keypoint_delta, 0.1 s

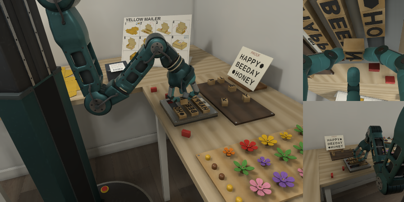R 85 396 728, 10 90 42, -89 -10 44, 27, tips 0 -23 153, 21 12 152, -15 9 150. Base. Camera 1317, -4 49 87, 100 9 0

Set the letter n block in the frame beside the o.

R480502505473498514495502490t500504499i495497498m500500500 B500500500
